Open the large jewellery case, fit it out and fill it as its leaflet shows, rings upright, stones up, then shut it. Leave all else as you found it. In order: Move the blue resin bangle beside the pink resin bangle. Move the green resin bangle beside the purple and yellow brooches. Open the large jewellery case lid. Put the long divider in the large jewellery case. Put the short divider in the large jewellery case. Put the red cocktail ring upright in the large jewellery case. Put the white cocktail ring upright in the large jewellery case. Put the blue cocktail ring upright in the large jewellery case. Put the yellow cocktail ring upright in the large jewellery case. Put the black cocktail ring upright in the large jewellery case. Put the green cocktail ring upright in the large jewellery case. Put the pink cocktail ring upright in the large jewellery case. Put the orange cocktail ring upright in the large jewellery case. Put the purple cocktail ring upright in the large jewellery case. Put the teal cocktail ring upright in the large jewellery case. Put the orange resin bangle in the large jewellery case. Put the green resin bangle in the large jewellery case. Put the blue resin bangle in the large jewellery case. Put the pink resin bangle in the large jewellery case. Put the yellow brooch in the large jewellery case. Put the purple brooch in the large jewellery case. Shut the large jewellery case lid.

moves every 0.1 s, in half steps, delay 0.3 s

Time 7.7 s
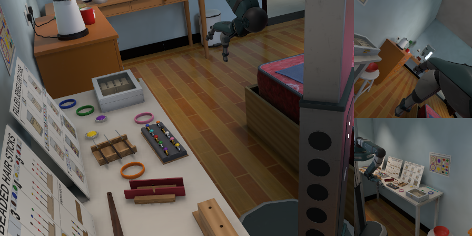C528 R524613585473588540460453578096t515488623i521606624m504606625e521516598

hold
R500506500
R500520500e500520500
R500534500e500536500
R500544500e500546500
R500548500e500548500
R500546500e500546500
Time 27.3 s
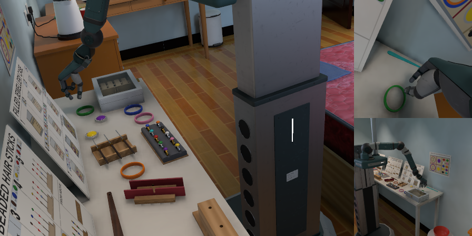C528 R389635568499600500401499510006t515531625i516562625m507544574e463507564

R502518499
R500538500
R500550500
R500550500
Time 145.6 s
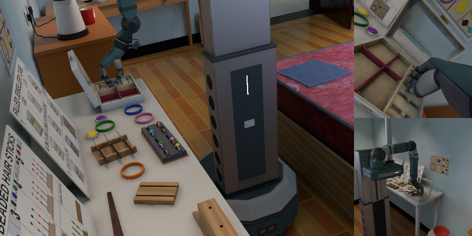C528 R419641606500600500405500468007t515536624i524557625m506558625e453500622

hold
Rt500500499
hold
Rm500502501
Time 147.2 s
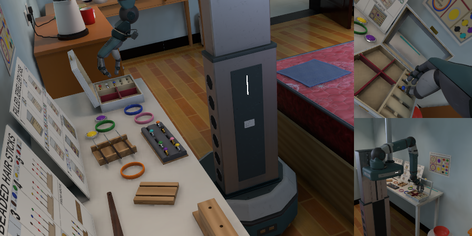C528 R419630606500600500405500468014t515532624i524561626m506562625e455490622

R517502500500498500500t500499500i500501500
R537502500
R555502502500496500500
R568504503500494500500
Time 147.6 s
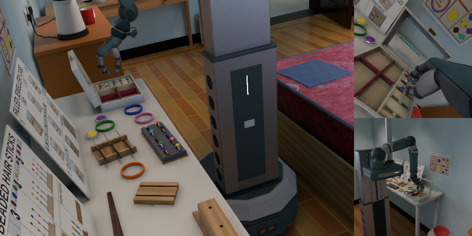C528 R419630606500600500405500468014t515532624i524561626m506562625e455489622

R570506502500494500500
R565506502500494500500
R550504502500494500500
R535502501
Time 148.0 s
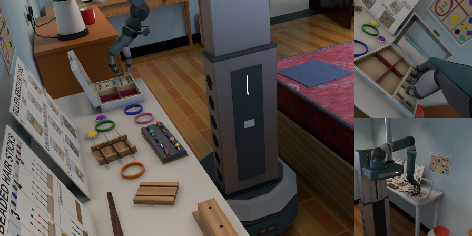C528 R432630607500600500406500465016t515531624i524562626m506562625e456489620

R517502500
R506500500
hold
hold
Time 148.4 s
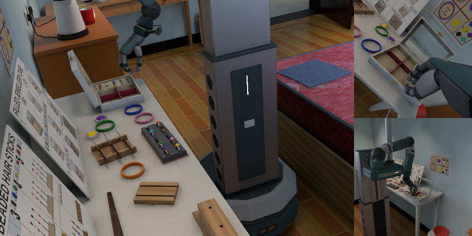C528 R442631607500600500408500462016t515531624i524562626m506562625e456491617

hold
B496500500
B489500500
B480500500
B472500500
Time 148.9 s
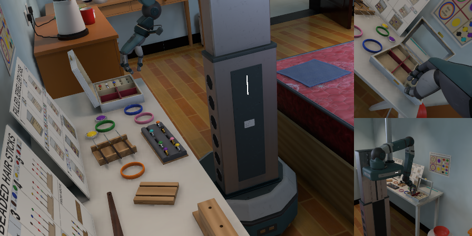C528 R442631607500600500408500462016t515531624i524562626m506562625e457491617

B465500500
B458500500
B452500500
B446500500
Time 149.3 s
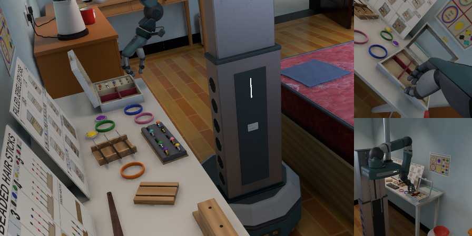C528 R445631598500600500408500462016t515531624i524562626m506562625e459491610

B441500500
B436500501
B433500501
B431500500
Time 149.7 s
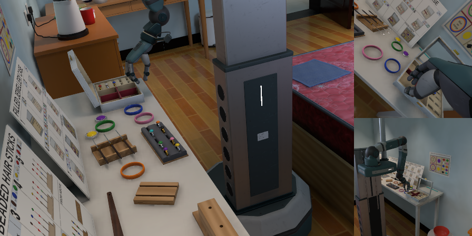C528 R452631577500600500408500462016t515531624i524562626m506562625e465491590

B429500500
B429500500
B429500500
B431500500
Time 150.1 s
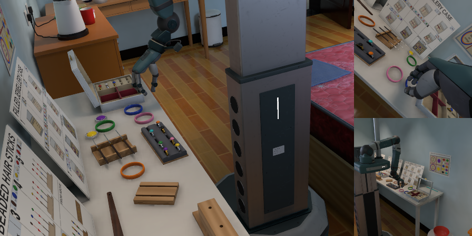C528 R461631549500600500408500462016t515531624i524562626m506562625e474491563

B433500500
B436500500
B440500500
B445500501
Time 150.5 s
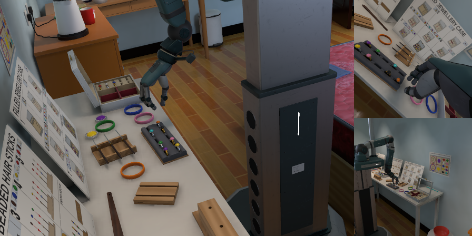C528 R471631520500600500408500462016t515531624i524562626m506562625e484491534

B450500501
B456500500
B464500500
B472500500
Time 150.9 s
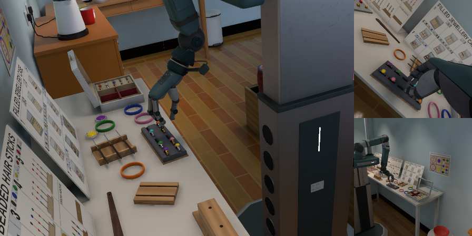C528 R479631496500600500408500461016t515531624i524562626m506562625e492491509

B479500500
B487500500
hold
hold
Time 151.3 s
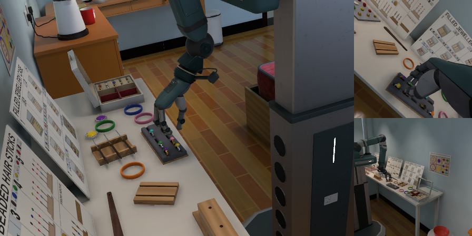C528 R483631482500600500408500461016t515531624i524562626m506562625e498491493

hold
R500518500 B500500500
R502536499
R502544499
